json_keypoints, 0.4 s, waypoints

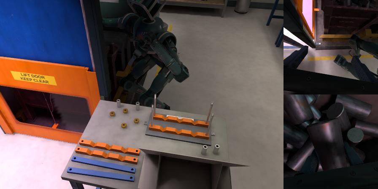R 366 -579 502, -29 -2 -96, -92 -28 28, 61. L 331 212 906, 23 -47 -85, -90 -44 0, 110. Base. Camera 1066 1243 1725, -45 -59 -67, -79 62 -1
{"right": {"points": [401.2, -576.7, 616.4, 403.6, -567.1, 490.2, 329.3, -590.1, 513.0]}, "left": {"points": [302.9, 268.5, 1007.9, 272.4, 183.3, 905.7, 389.0, 240.9, 905.7]}, "base": [0.0, 0.0, 0.000]}

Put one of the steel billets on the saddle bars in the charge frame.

{"right": {"points": [404.3, -575.7, 629.3, 401.9, -568.0, 504.4, 336.7, -588.1, 524.7]}, "left": {"points": [301.5, 270.7, 1007.5, 271.2, 185.3, 905.5, 387.8, 242.8, 905.5]}}
